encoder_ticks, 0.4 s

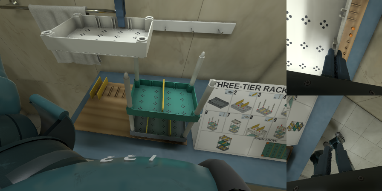R joints 131 72 -121 131 -76 88 -99, 330 -280 253, 1 0 -100, -43 -90 -1, 14. L joints 132 52 -106 90 -65 108 -31, 442 299 425, 1 1 -100, 94 35 1, 3. Torso joints 404. Base. Head 29 47. Camera 99 38 552, 60 33 -73, 48 -88 0
3534,2862,670,3537,1183,3045,927,14,3550,2637,844,3071,1310,3271,1694,3,404,0,0,2048,2374,2582

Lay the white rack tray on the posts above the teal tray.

3535,2862,670,3537,1183,3045,927,14,3519,2496,862,3100,1369,3192,1850,0,404,0,0,2048,2373,2582
